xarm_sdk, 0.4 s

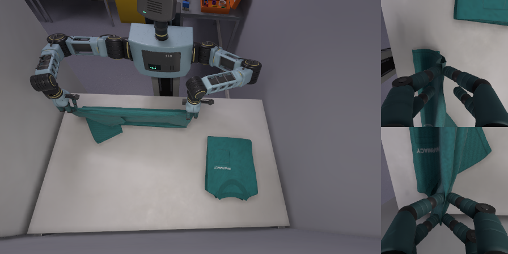R 348 -460 184, -7 0 -100, 100 0 -7, 1, tips 19 -6 130, 19 11 131, -19 2 130, -19 -14 130. L 401 155 262, -7 0 -100, 100 0 -7, 0, tips 19 5 129, 19 -11 130, -19 -23 131, -19 22 131. Base. Camera 859 75 1056, -43 9 -90, 1 100 9
right.set_servo_cartesian([347.8, -460.2, 183.9, -176.2, 0.0, 90.2])
right.set_gripper_position(7)
right.move_thumb(18.6, -6.4, 130.4)
right.move_index(18.6, 10.6, 131.1)
right.move_middle(-18.6, 2.3, 130.0)
right.move_ring(-18.6, -14.5, 129.6)
left.set_servo_cartesian([400.7, 155.1, 261.6, -176.3, 0.0, 90.1])
left.set_gripper_position(0)
left.move_thumb(18.7, 4.8, 129.1)
left.move_index(18.6, -10.9, 130.2)
left.move_middle(-18.6, -22.6, 131.3)
left.move_ring(-18.6, 22.4, 131.0)
base.move(0.0, 0.0, 0.0)

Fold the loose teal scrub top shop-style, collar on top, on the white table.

right.set_servo_cartesian([361.3, -459.9, 173.3, -176.1, 0.0, 90.1])
right.set_gripper_position(0)
right.move_thumb(18.5, 21.5, 112.4)
right.move_index(18.6, -29.2, 101.0)
right.move_middle(-18.6, -32.9, 99.4)
right.move_ring(-18.6, 21.3, 105.4)
left.set_servo_cartesian([419.8, 155.2, 243.1, -177.0, 0.0, 90.1])
left.move_thumb(18.7, -4.6, 124.2)
left.move_index(18.6, 4.4, 123.3)
left.move_middle(-18.6, -22.8, 131.3)
left.move_ring(-18.6, 22.0, 131.0)
base.move(0.3, 0.0, 0.0)
